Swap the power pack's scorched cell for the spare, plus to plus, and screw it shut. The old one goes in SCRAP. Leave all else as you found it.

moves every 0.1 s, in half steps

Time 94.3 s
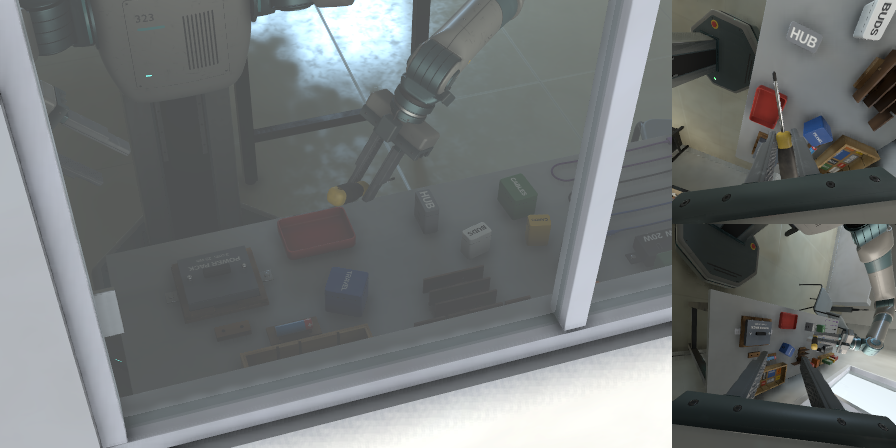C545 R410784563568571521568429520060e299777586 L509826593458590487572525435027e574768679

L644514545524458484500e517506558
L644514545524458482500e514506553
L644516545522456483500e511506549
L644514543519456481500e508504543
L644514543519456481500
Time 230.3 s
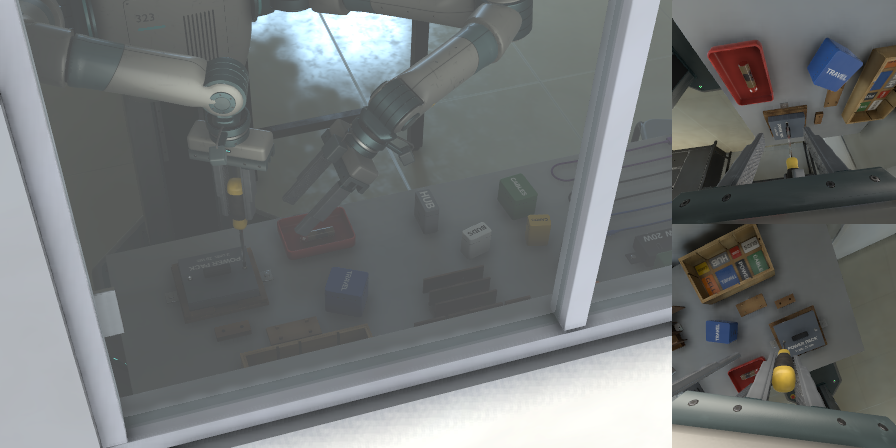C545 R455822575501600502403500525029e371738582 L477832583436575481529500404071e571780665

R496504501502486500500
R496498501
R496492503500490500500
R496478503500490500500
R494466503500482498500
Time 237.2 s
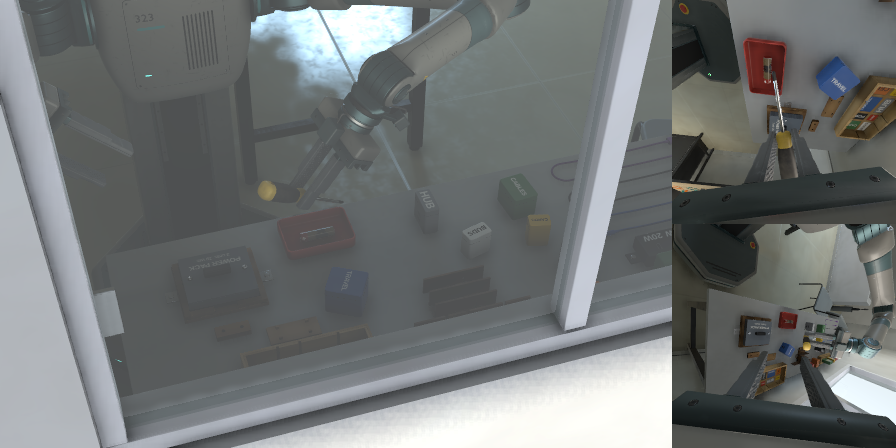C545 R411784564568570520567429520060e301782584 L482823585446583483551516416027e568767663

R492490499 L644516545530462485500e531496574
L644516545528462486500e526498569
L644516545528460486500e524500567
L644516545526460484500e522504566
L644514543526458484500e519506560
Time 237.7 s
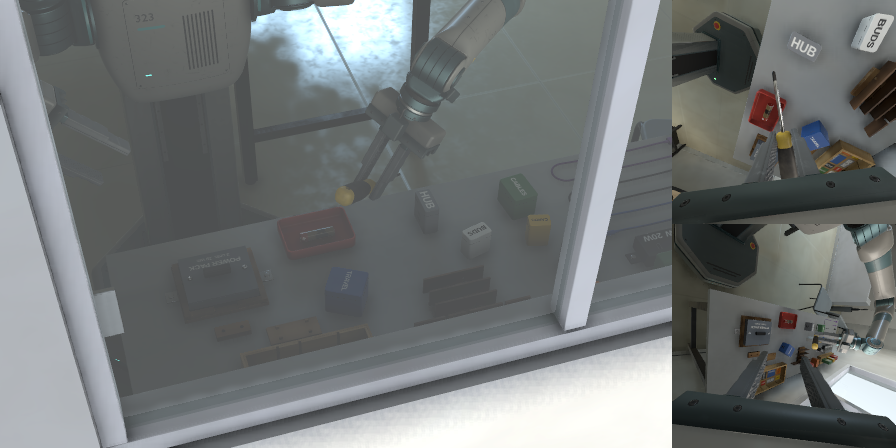C545 R410784564568570521567429520060e301781584 L512827594459590487574525438027e574767679

L644516543524458482500e517506558
L644514543524458482500e514506553
L644516545522458483500e511506549
L644514545520456483500e509504545
L644514545519456481500
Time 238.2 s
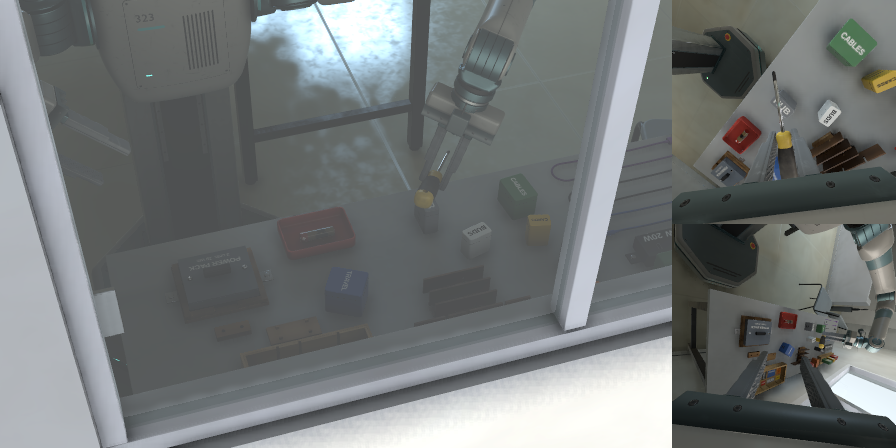C545 R410784564568570521567429520060e301781584 L542830604472596491591524467027e578769692

L644512543517456481500
L644512543517456481500
L646512543515456482500
L646512543513454480500e504506526
L646512545511454478500e504504524
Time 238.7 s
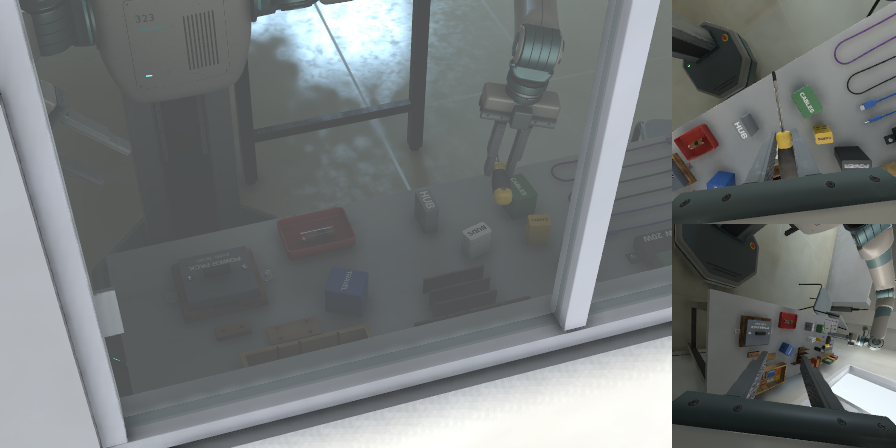C545 R411784564568570521567429520060e301781584 L568833612484599495599516496027e579772700

L642514544511456478500e502504516
L635518541509458480500e502506512
L619528537508464483500
L593542529506470485500
L563560519504480487500
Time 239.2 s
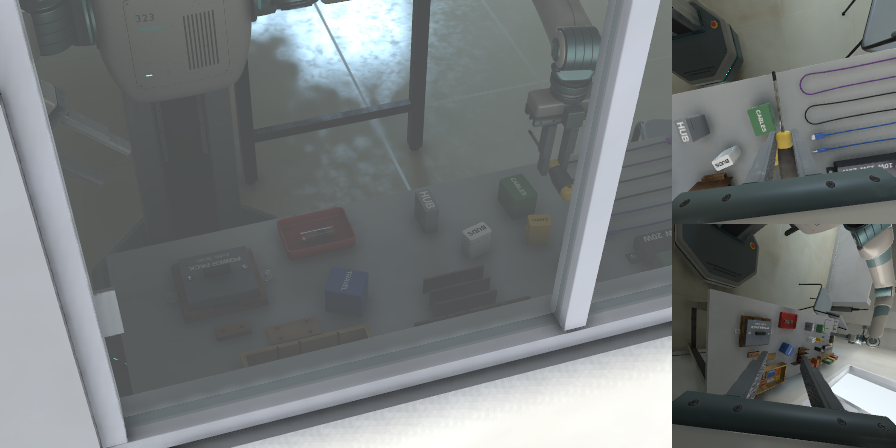C545 R411784564568570521567429520060e301781584 L596840620497600500596503526027e580774704

L534576511
L515580506
L503574504500498498500
L500558502
L498540500
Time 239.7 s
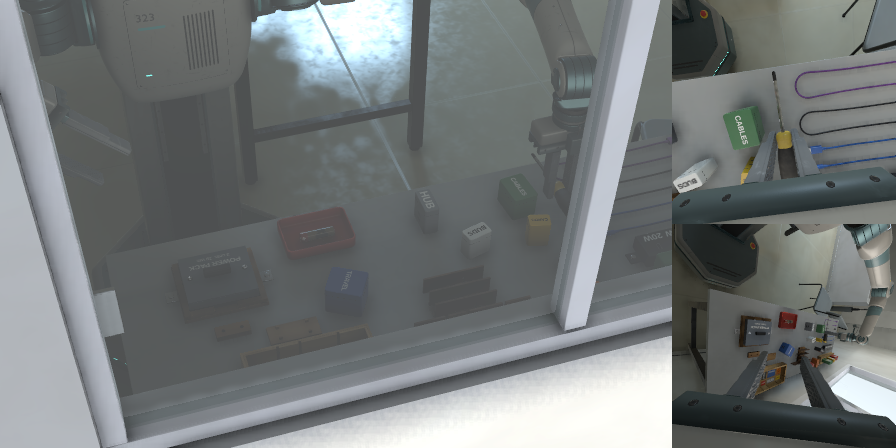C545 R411784564568570521568429520060e301781584 L599855621500600500595500530027e580779704

L498524500
hold
hold
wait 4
R496498501 L496494501
hold
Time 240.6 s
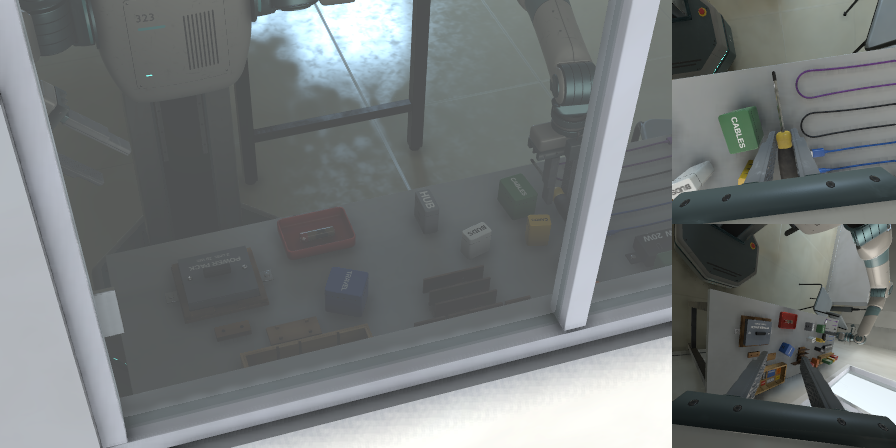C545 R411784563568570521567429520060e301781584 L599857621500600500595500530027e580780704

hold
L496496501
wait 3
L498502502
L498506502
L498516502e499498494
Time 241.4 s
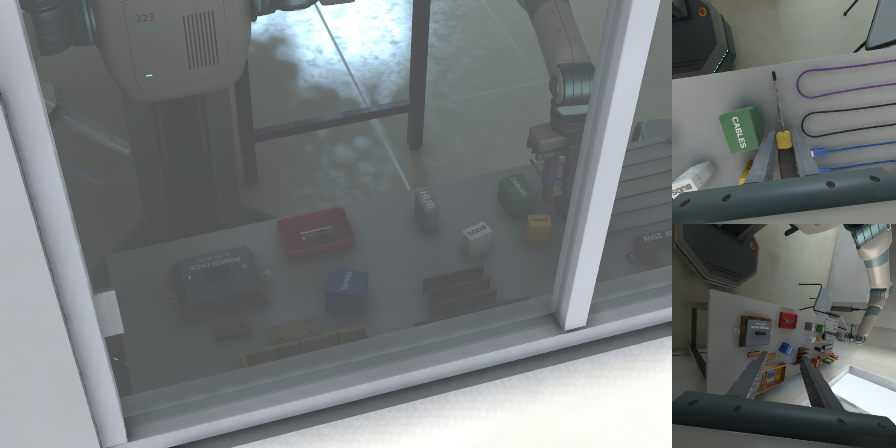C545 R410784563568570521567429520060e301781584 L599858621500600500595500530027e580780704

L498522502498500500500e499498496
L498524502
L498520500
L498516502
L498510500
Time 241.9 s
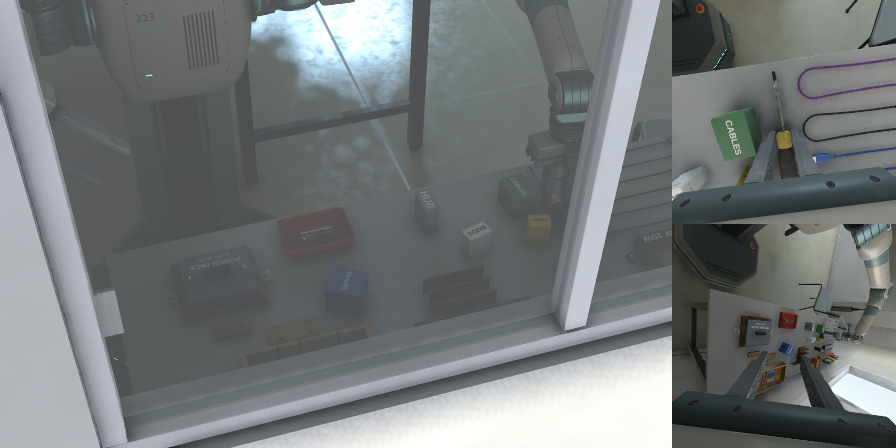C545 R410784563568570521567429520060e301781584 L599863621500600500595500530027e580780704

hold
L498500500500500500510
L498500500500500500506
hold
hold
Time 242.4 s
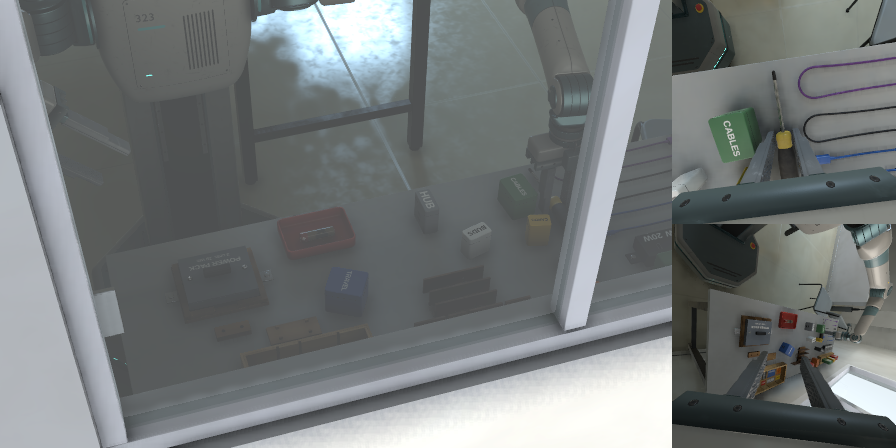C545 R410784563568570521568429520060e301781584 L599864621500600500595500530033e580781703

R496498503 L498496502
hold
L498494502
L498488502
L498476502
L498456502
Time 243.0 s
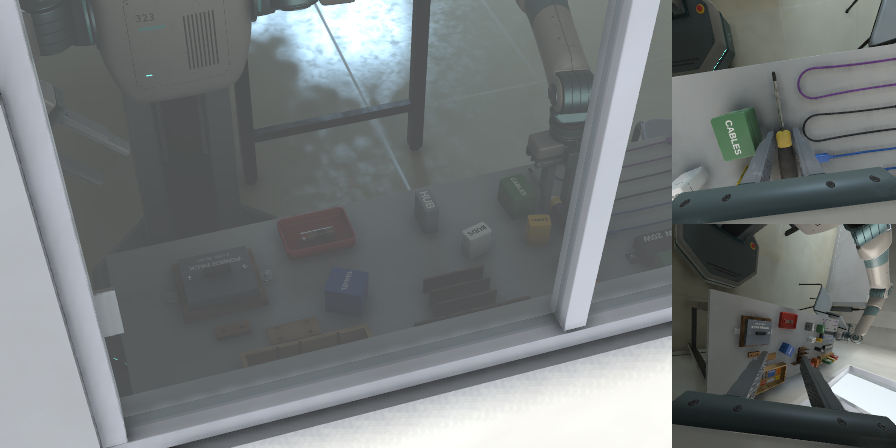C545 R410784563568570521567429520060e301781584 L599862621500600500595500530033e580780704

L498436500
L498420502
L498410500
L498414500
L498426500
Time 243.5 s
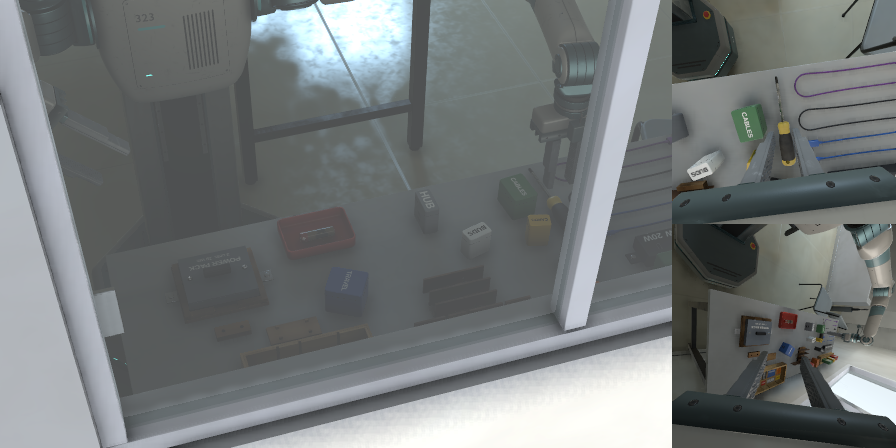C545 R410784563568570521567429520060e301781584 L599846621500600499595500530033e580777705

L498446502
L498462502e497482492
L498478502
hold
hold
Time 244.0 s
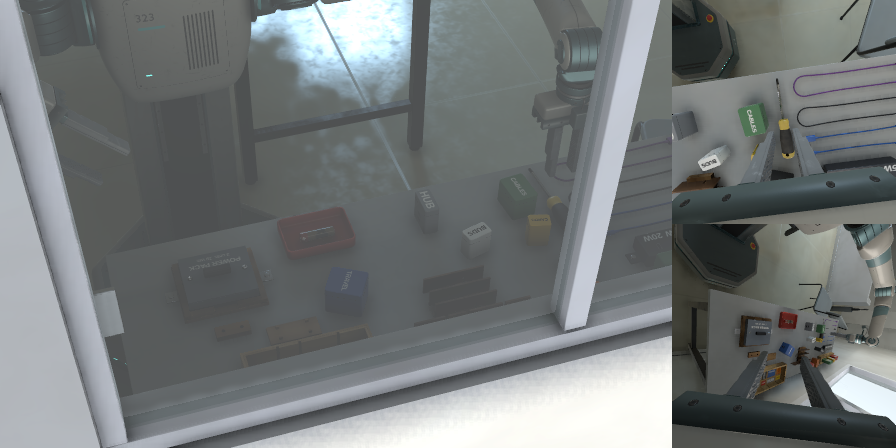C545 R410784563568570521567429520060e301781584 L599840621500600500595500530033e580775705

hold
hold
hold
hold
hold
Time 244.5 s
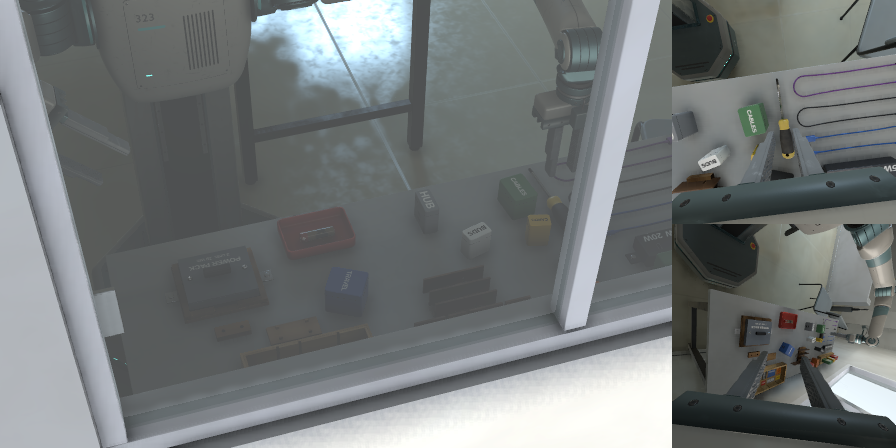C545 R410784563568570521567429520060e301781584 L599840621500600500595500530033e580775705

hold
hold
hold
hold
hold
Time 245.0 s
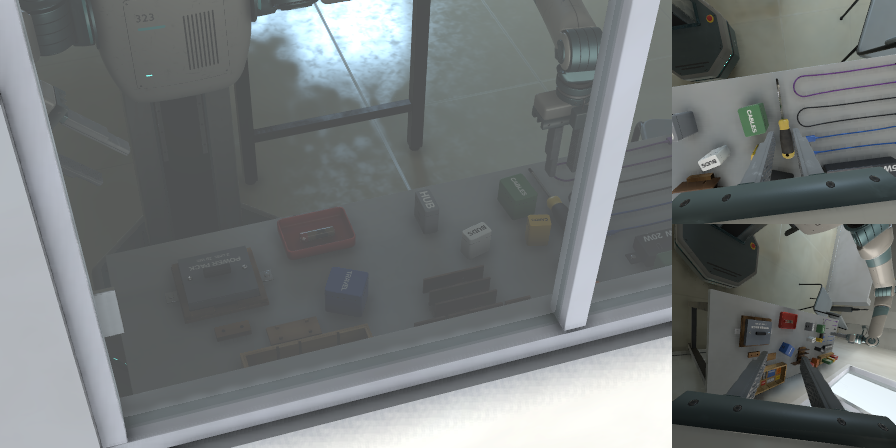C545 R410784563568570521567429520060e301781584 L599840621500600500595500530033e580775705

done
